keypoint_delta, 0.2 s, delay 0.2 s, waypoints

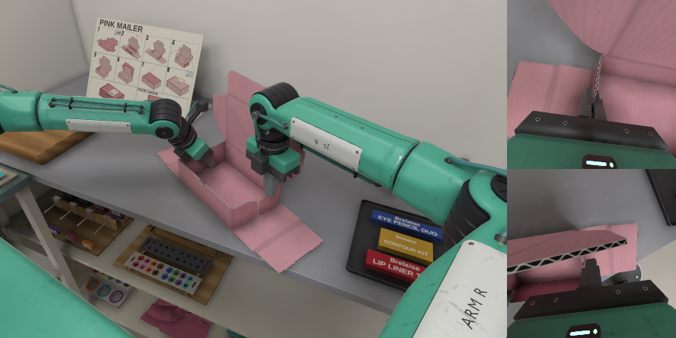R 58 478 543, 4 100 3, 66 0 -75, 0. L -98 553 739, 42 84 35, 65 0 -76, 2. Base. Camera 1423, 3 61 79, 100 -4 0

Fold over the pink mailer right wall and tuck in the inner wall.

R553513431503500502503500503 L503509500494501506500501499 B500500501
